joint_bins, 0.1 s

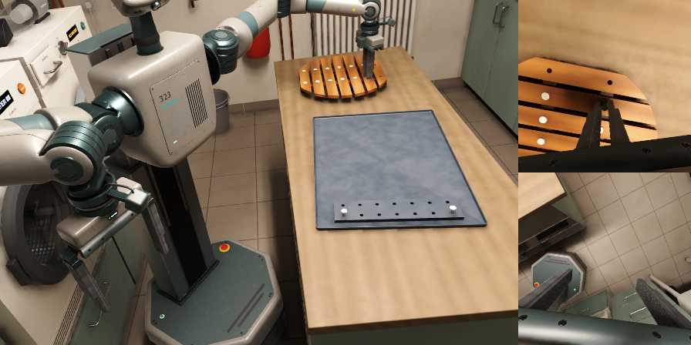R joints -4 113 17 124 -65 87 -143, 403 -449 244, 0 0 -100, 0 -100 0, 128. L joints 73 102 -83 83 -85 81 33, 321 805 48, 0 0 -100, 79 -62 0, 14. Torso joints 671. Base. Camera 901 -672 791, -51 62 -60, 82 56 -12

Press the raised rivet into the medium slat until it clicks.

128 128 128 128 128 128 128 255 128 128 128 128 128 128 128 55 128 128 128 128
